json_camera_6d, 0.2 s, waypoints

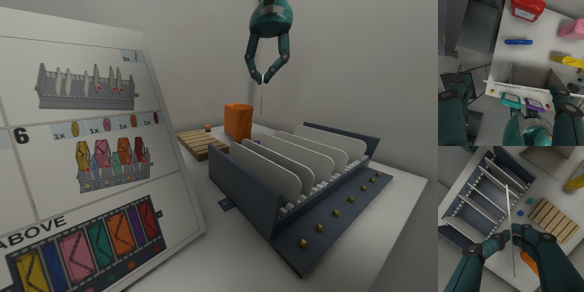R 105 -164 345, -7 97 23, -95 -13 27, 0, tips 0 -7 145, 12 6 146, -12 7 146. L -404 -173 3, 0 91 41, 71 -29 64, 126, tips 0 75 145, 12 -74 147, -12 -74 147. Base. Head -45 24. Camera 201, 0 -91 -41
{"right": {"position": [0.105, -0.164, 0.345], "rotation": [-0.295, 0.200, -0.934, -0.953, -0.131, 0.273], "gripper": 0.000, "thumb": [0.000, -0.007, 0.145], "index": [0.012, 0.006, 0.146], "middle": [-0.012, 0.007, 0.146]}, "left": {"position": [-0.404, -0.173, 0.003], "rotation": [-0.708, -0.292, 0.643, 0.706, -0.292, 0.645], "gripper": 0.126, "thumb": [0.000, 0.075, 0.145], "index": [0.012, -0.074, 0.147], "middle": [-0.012, -0.074, 0.147]}, "base": [0.000, 0.000, 0.000], "head": [-0.783, 0.420]}

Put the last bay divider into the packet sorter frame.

{"right": {"position": [0.161, -0.138, 0.337], "rotation": [0.032, 0.185, -0.982, -0.999, 0.010, -0.031], "gripper": 0.000, "thumb": [0.000, 0.020, 0.127], "index": [0.012, -0.017, 0.134], "middle": [-0.012, -0.014, 0.135]}, "left": {"position": [-0.404, -0.173, 0.004], "rotation": [-0.708, -0.292, 0.643, 0.706, -0.291, 0.645], "gripper": 0.126, "thumb": [0.000, 0.075, 0.145], "index": [0.012, -0.074, 0.147], "middle": [-0.012, -0.074, 0.147]}, "base": [0.000, 0.000, 0.000], "head": [-0.782, 0.420]}
